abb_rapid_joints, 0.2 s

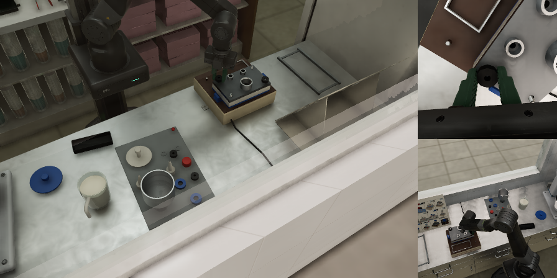R joints -45 36 88 0 56 -85, 446 295 137, -1 -1 -100, 77 64 -1, 26. Torso joints 491. Base. Camera 1285 -295 1099, -50 34 -80, 52 85 3
MoveAbsJ [-45.0,36.4,88.3,0.1,55.9,-85.1], vmax, fine, tool0;
g_MoveTo 25.9;
Set_torso [490.9];
Set_base [0.0,0.0,0.0];

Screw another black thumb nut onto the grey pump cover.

MoveAbsJ [-45.0,36.7,88.4,0.2,55.4,-85.2], vmax, fine, tool0;
g_MoveTo 0.0;
Set_base [0.0,-0.1,0.0];
